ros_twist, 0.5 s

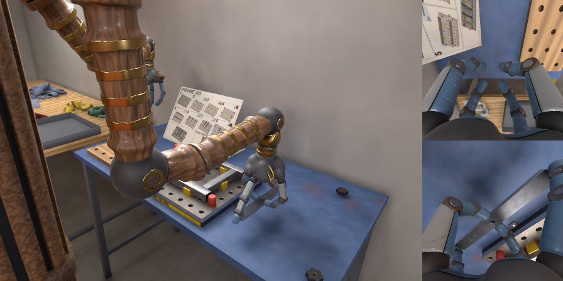R 515 -280 909, 0 0 -100, 4 100 0, 22, tips 0 -21 162, 130 0 169, 0 21 162, -131 0 169. L 681 511 1058, 0 0 -100, -71 -71 0, 42, tips 0 31 179, 31 0 179, 0 -30 179, -31 0 179. Base. Camera -163 -663 1454, 69 61 -39, 67 -74 1

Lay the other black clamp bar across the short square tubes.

right_twist: {linear: {x: 0.003, y: 0.184, z: 0.121}, angular: {x: 0.01, y: -0.01, z: 0.02}}
right_gripper: {position: 0.007}
right_thumb: {thumb_x: 0.000, thumb_y: 0.000, thumb_z: 0.000}
right_index: {index_x: -0.002, index_y: 0.000, index_z: 0.001}
right_middle: {middle_x: 0.000, middle_y: 0.000, middle_z: 0.000}
right_ring: {ring_x: 0.002, ring_y: 0.000, ring_z: 0.001}
left_twist: {linear: {x: 0.000, y: 0.000, z: 0.000}, angular: {x: 0.00, y: 0.00, z: 0.00}}
left_gripper: {position: 0.042}
left_thumb: {thumb_x: 0.000, thumb_y: 0.000, thumb_z: 0.000}
left_index: {index_x: 0.000, index_y: 0.000, index_z: 0.000}
left_middle: {middle_x: 0.000, middle_y: 0.000, middle_z: 0.000}
left_ring: {ring_x: 0.000, ring_y: 0.000, ring_z: 0.000}
cmd_vel: {linear: {x: 0.000, y: 0.000}, angular: {z: 0.000}}
